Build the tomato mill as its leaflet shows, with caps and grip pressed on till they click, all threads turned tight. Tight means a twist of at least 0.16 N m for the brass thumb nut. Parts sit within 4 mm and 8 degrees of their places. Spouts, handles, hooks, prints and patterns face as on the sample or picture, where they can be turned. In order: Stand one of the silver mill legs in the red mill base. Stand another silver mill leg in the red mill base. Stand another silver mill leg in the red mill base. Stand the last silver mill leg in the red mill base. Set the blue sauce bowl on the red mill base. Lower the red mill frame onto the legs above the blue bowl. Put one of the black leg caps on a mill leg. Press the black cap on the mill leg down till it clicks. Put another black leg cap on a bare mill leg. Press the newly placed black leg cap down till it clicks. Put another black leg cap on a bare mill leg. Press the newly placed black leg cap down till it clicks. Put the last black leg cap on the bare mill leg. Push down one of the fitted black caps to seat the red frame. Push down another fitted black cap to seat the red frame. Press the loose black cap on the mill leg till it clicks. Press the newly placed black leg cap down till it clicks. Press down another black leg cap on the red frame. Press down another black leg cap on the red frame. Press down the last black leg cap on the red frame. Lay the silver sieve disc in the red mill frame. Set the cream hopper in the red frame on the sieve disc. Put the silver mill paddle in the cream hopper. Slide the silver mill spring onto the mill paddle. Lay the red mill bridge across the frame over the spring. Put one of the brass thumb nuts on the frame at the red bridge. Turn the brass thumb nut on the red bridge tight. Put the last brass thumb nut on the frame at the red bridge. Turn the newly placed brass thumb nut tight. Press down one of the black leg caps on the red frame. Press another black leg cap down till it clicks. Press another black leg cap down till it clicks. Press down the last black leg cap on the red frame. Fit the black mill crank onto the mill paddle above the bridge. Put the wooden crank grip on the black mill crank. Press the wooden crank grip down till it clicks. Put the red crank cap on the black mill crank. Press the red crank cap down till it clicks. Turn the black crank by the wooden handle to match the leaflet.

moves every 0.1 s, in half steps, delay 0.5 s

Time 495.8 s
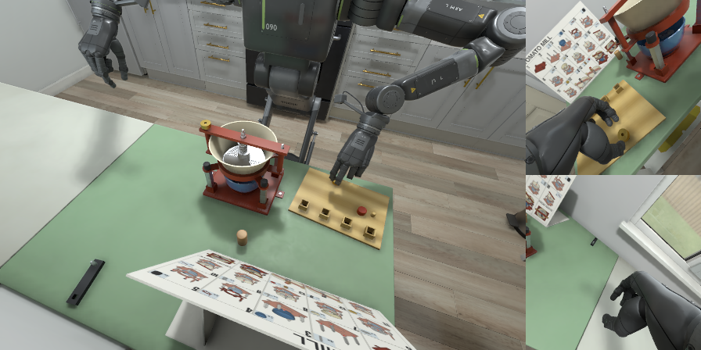C550 R402583402500600500467500406016t515525624i515569625m507544574r490540566l479539560e388543501 L559628360500600500556500583035t516478624i524428625m506428625r490459566l479461559e643549402

L500530500
L500530500
L498524499
L500514500
hold
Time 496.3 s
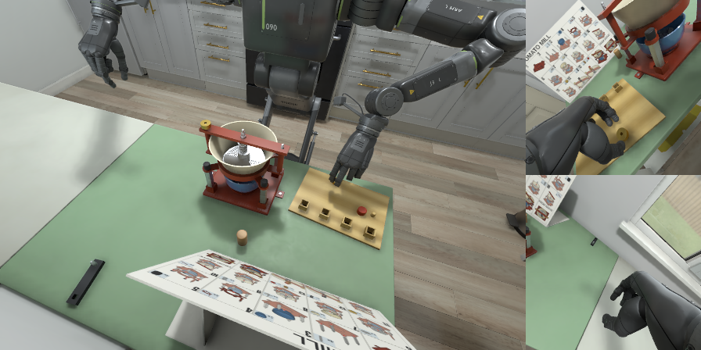C550 R402583402500600500467500406016t515525624i515569625m507544574r490540566l479539560e388543501 L559630360500600500556500583035t516478624i524428625m506428625r490459566l479461559e642550401

hold
hold
Lt499496500i499504500m500505500
L500500500
Lm500505500
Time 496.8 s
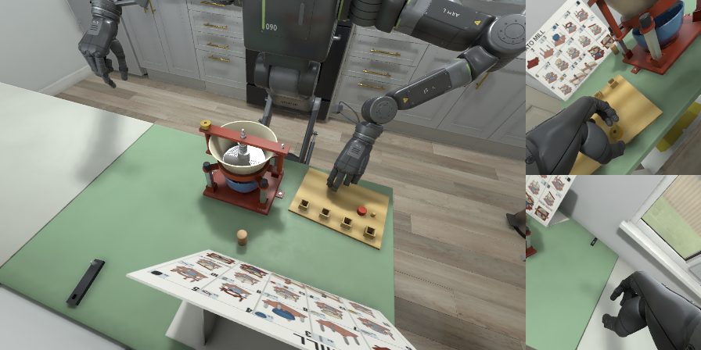C550 R402583402500600500467500406016t515525624i515569625m507544574r490540566l479539560e388543501 L559635360500600500556500583035t516478624i524428625m506428625r490459566l479461559e641552400

Lt500497500i500504500m500505500
Lt500497500m500505500
Lt500496500i500503500m500505500
Lt500496500i500504500m500505500
Lt500495500m500505500
Lt500495500i500504500m500503500
